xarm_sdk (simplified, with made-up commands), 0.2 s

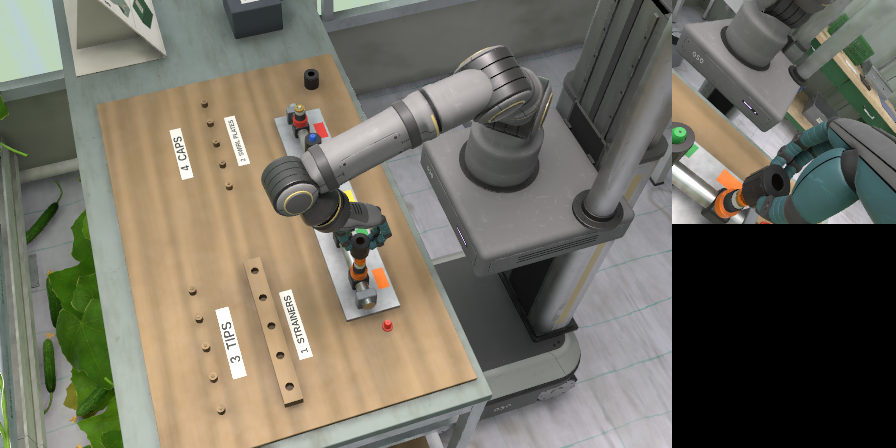R 393 165 149, 0 1 -100, -100 8 0, 23, tips 12 20 104, 19 57 105, 5 56 105. Base. Camera 625 767 1135, -17 -54 -82, -95 30 0
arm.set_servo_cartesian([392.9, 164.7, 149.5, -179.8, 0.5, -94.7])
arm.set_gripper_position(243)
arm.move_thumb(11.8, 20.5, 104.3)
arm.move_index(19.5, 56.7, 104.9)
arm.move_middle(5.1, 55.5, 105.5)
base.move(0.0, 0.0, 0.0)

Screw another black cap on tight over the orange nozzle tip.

arm.set_servo_cartesian([392.2, 164.7, 149.3, -179.8, 0.3, -94.2])
arm.set_gripper_position(88)
arm.move_thumb(12.2, 31.9, 101.5)
arm.move_index(18.8, 51.4, 103.5)
arm.move_middle(4.6, 49.2, 103.6)
base.move(0.1, 0.0, 0.0)
